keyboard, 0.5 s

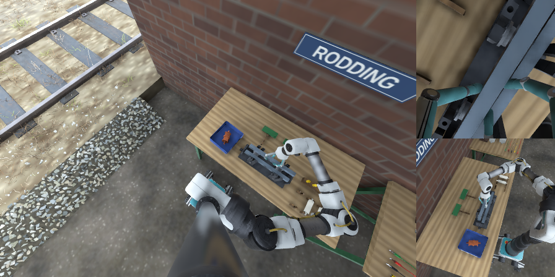R 452 986 226, 0 100 0, -61 0 -79, 40, tips 0 -12 202, 27 21 200, -27 21 200. Base. Camera 1120, -1 93 36, 100 1 0

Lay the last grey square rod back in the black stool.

> f30 x14
